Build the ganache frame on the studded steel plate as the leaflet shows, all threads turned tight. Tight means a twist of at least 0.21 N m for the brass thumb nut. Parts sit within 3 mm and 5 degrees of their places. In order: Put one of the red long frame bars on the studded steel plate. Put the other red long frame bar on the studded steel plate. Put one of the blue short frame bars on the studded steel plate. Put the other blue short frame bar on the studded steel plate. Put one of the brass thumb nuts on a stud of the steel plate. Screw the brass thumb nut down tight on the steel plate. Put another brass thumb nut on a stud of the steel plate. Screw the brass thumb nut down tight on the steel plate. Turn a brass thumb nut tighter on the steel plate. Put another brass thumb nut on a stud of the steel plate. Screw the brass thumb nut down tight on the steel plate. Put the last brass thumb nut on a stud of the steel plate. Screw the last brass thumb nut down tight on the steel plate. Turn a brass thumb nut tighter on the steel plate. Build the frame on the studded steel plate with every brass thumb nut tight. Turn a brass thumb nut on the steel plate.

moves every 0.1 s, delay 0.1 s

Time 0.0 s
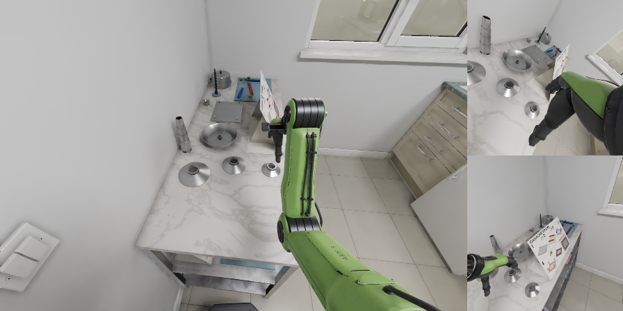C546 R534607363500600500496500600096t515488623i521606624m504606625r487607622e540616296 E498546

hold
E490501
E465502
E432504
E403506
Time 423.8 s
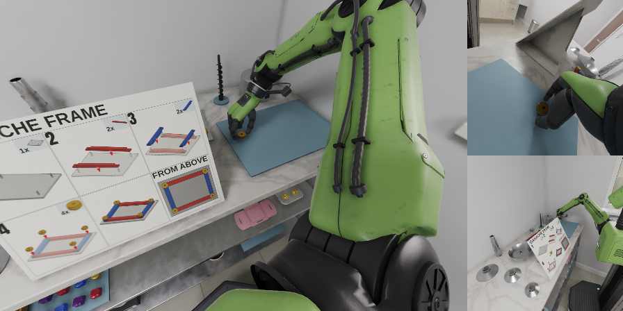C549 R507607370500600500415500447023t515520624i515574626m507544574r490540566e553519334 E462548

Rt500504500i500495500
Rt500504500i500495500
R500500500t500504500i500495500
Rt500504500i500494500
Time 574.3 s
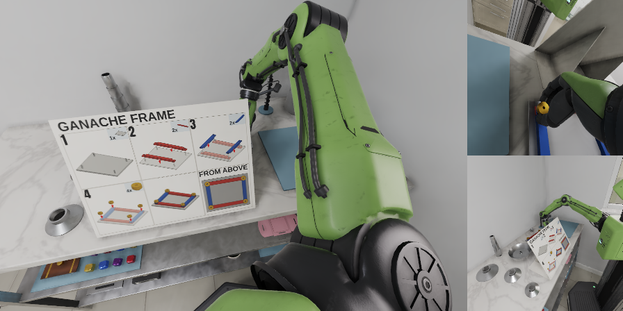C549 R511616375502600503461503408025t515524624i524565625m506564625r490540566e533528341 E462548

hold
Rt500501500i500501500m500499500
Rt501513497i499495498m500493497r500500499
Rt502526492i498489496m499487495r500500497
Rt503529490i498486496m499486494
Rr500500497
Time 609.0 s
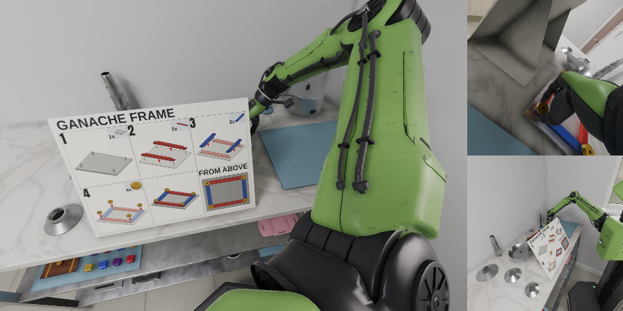C549 R511615375500600500405500468010t508529624i522563626m507545569r490541562e559524335 E462548

Rt501517497i500484495
hold
Rt496501500i504498500
Rt495498500i505501500
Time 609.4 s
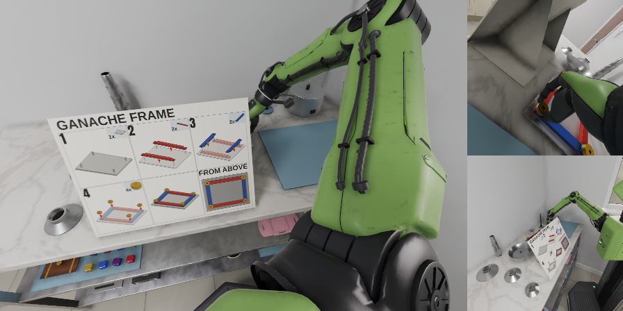C549 R511615375500600500405500468004t502533624i528559625m507545569r490541562e559524335 E462548

Rt496497500i503503500
Rt502494500i497506500
Rt509492500i490508500
Rt515492500i486507500
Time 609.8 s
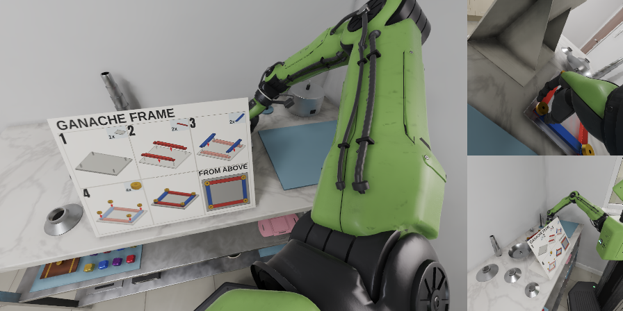C549 R511615375500600500405500468010t500529624i530563626m507545569r490541562e559524335 E462548

Rt514496500i488503500
Rt509503499i493496499
Rt504511498i498489498
Rt502516497i501485496
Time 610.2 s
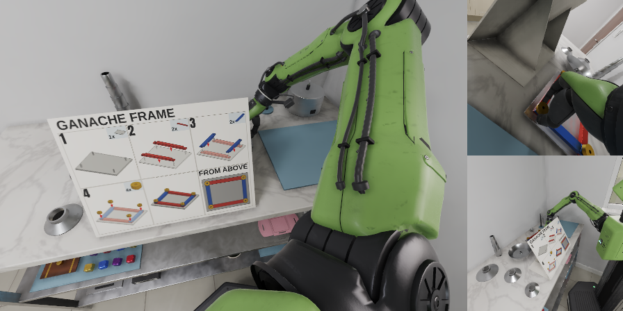C549 R511615375500600500405500468016t515525624i516566625m507545569r490541562e559524335 E462548

Rt498514497i502486496
hold
Rt497514497i504486496
Rt497515497
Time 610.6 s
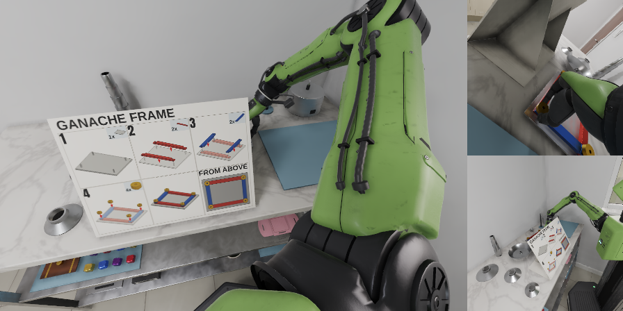C549 R511615375500600500405500468013t513527624i516564625m507545569r490541562e559524335 E462548

Rt497516497i504485496
Rt498517497i504485496
Rt499517498i503484496
Rt500517498i501484496
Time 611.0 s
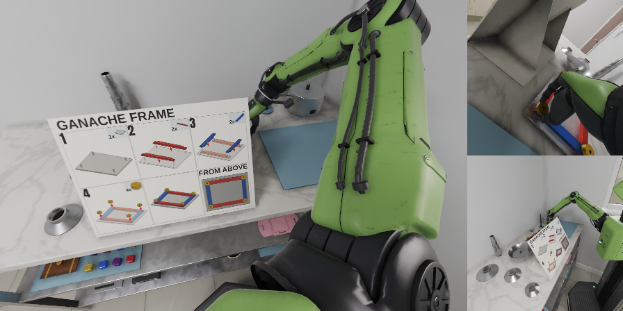C549 R511615375500600500405500468009t506530624i524562625m507545569r490541562e559524335 E462548

Rt502516498
Rt497502500i503498500
Rt495499500i504501500
Rt495498500i504502500
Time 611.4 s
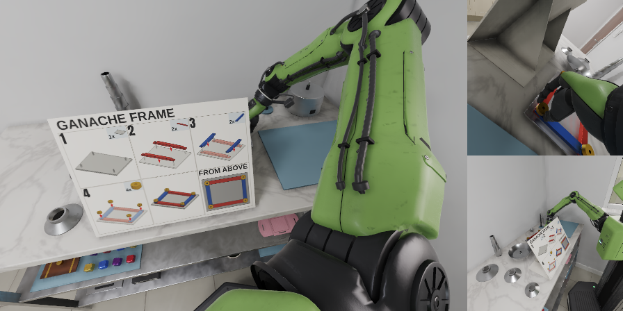C549 R511615375500600500405500468004t501533625i529559626m507545569r490541562e559524335 E462548

Rt500495499i500504499
Rt507493500i493507500
Rt514492500i487508500
Rt515493500i486506500
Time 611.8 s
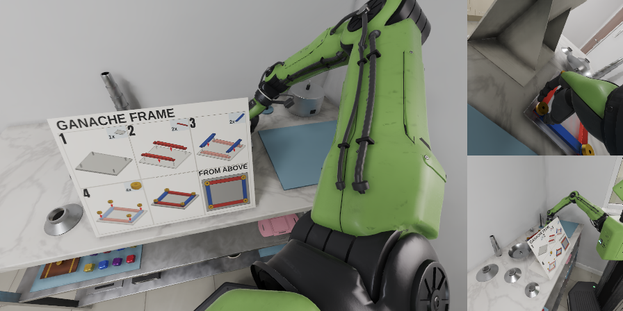C549 R511615375500600500405500468012t502527624i527564626m507545569r490541562e559524335 E462548

Rt511499499i491500499
Rt505508498i496492498
Rt502515497i500486497
Rt498515497i501485497
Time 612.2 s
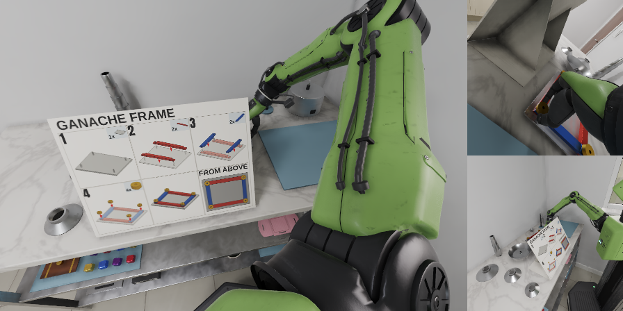C549 R511615375500600500405500468014t515526624i516565625m507545569r490541562e559524335 E462548

hold
Rt498514497i503486496
Rt498514497i505486496
Rt497515497i505485496
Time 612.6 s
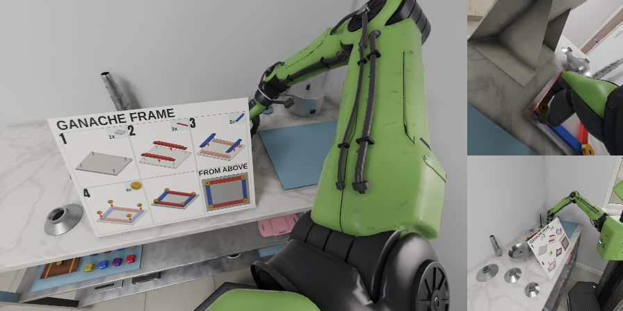C549 R511615375500600500405500468012t512527624i516564625m507545569r490541562e559524335 E462548

Rt498516497i505485495
Rt499517497i503484495
Rt501518498
Rt502517498i499485496
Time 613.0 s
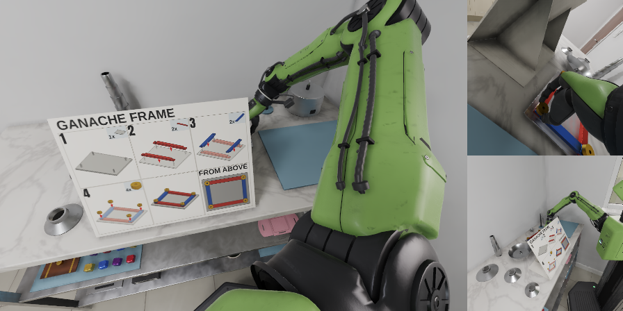C549 R511615375500600500405500468007t504530624i525561625m507545569r490541562e559524335 E462548

Rt497503500i503497500
Rt496500500i504499500
Rt496498500i505502500
Rt498497500i502503500
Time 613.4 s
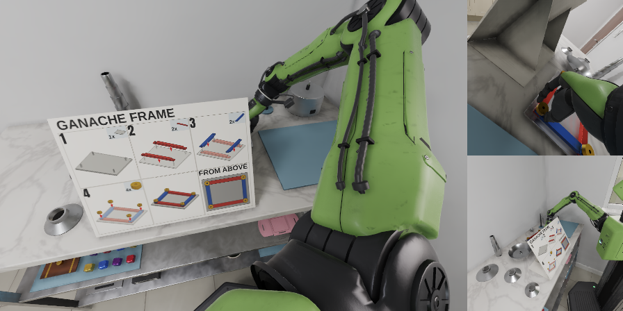C549 R511615375500600500405500468005t499532624i530559625m507545569r490541562e559524335 E462548

Rt504494500i496506500
Rt511492500i489508500
Rt515492500i485507500
Rt512497500i488502500
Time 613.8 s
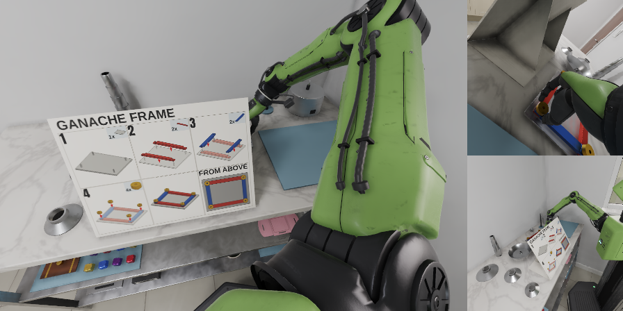C549 R511615375500600500405500468015t505526625i525567626m507545569r490541562e559524335 E462548

Rt508504499i494495499
Rt504512498i499487498
Rt502516497i501484497
Rt498514497i502486496
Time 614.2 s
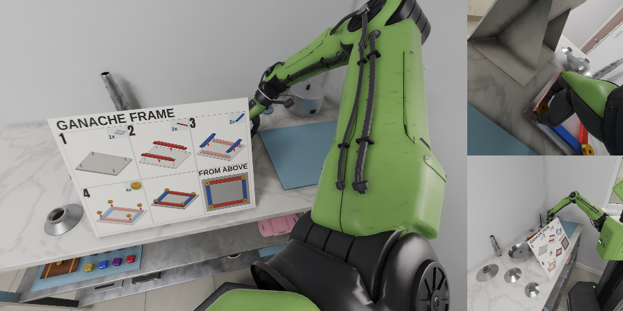C549 R511615375500600500405500468013t515526624i516565625m507545569r490541562e559524335 E462548

Ri503486496
Rt497514496i504486495
Rt497515497i504486496
Rt497516497i504485495
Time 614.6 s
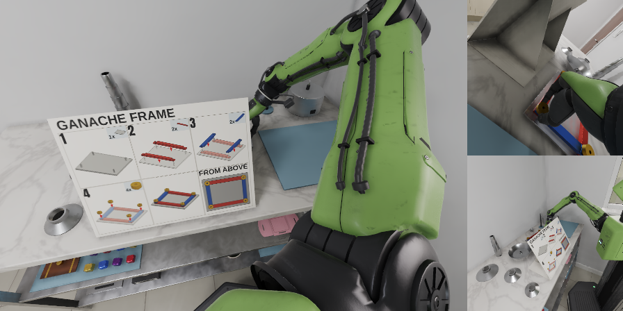C549 R511615375500600500405500468012t512527624i518564625m507545569r490541562e559524335 E462548

Rt498517497i503485495
Rt499518497i502484495
Ri500484496
Rt502517498i499484496
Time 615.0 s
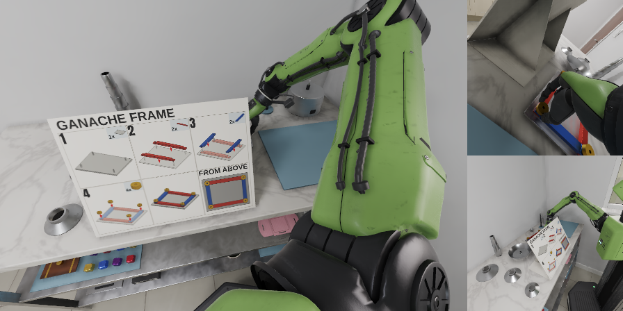C549 R511615375500600500405500468007t504531624i526561625m507545569r490541562e559524335 E462548

Rt496502500i503497500
Rt495499500i505501499
Rt496497500
Rt501494500i498505500
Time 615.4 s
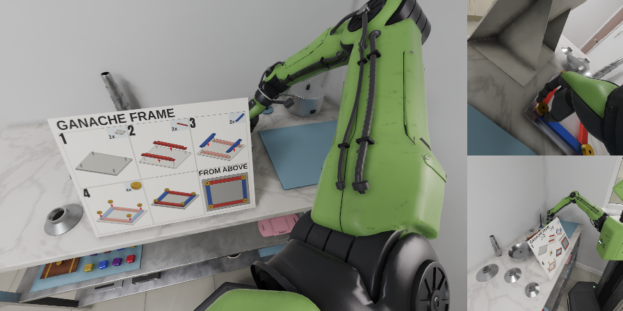C549 R511615375500600500405500468005t498532624i531559625m507545569r490541562e559524335 E462548

Rt509492500i492508500
Rt515492500i486508500
Rt514494500i486505500
Rt509501499i491498499
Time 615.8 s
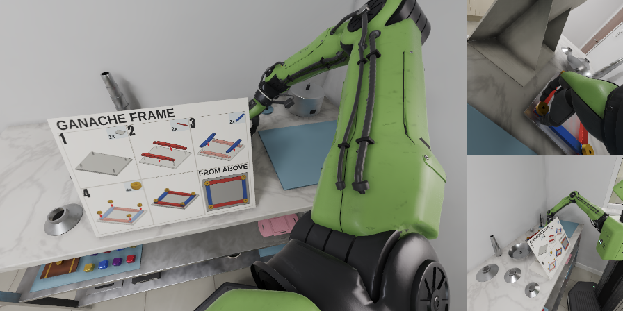C549 R511615375500600500405500468017t509524624i521568625m507545569r490541562e559524335 E462548

Rt504510498i497490498
Rt502515497i501485497
Rt499514497i502485497
Rt498513497
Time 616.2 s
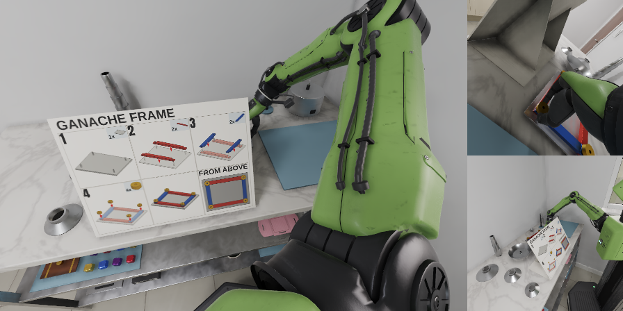C549 R511615375500600500405500468013t515527624i515564625m507545569r490541562e559524335 E462548

Rt497514497i503486496
Rt497515497i504486496
Rt497516497i505486496
Rt498517497i505485496
